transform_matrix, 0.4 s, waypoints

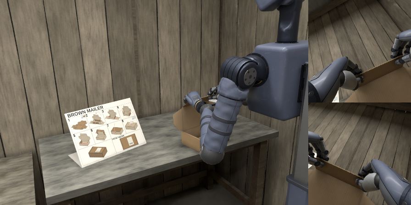R 583 -93 1066, 75 40 -53, 56 4 83, 0, tips 15 42 123, 18 54 125, 3 53 125, -13 53 122, -27 50 109. L 573 46 1067, 80 -29 -52, -55 -4 -83, 0, tips 16 -41 123, 21 -53 126, 3 -52 126, -13 -52 121, -28 -49 110. Base. Camera -601 947 1522, 84 -46 -30, -50 -87 -4
right matrix: -0.353 0.558 0.751 0.583 0.916 0.045 0.398 -0.093 0.189 0.828 -0.527 1.066; gripper: 0.000; thumb: 0.015 0.042 0.123; index: 0.018 0.054 0.125; middle: 0.003 0.053 0.125; ring: -0.013 0.053 0.122; little: -0.027 0.050 0.109
left matrix: -0.222 -0.554 0.802 0.573 -0.956 -0.038 -0.291 0.046 0.192 -0.832 -0.521 1.067; gripper: 0.000; thumb: 0.016 -0.041 0.123; index: 0.021 -0.053 0.126; middle: 0.003 -0.052 0.126; ring: -0.013 -0.052 0.121; little: -0.028 -0.049 0.110
base: 0.000 0.000 0.000

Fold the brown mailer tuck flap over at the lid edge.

right matrix: -0.371 0.437 0.820 0.580 0.917 0.032 0.397 -0.094 0.147 0.899 -0.413 1.050; thumb: 0.018 0.069 0.109; index: 0.020 0.034 0.117; middle: 0.004 0.046 0.121; ring: -0.011 0.045 0.118
left matrix: -0.237 -0.436 0.868 0.569 -0.960 -0.034 -0.279 0.047 0.151 -0.900 -0.410 1.051; thumb: 0.017 -0.067 0.110; index: 0.019 -0.033 0.116; middle: 0.004 -0.042 0.121; ring: -0.012 -0.048 0.120
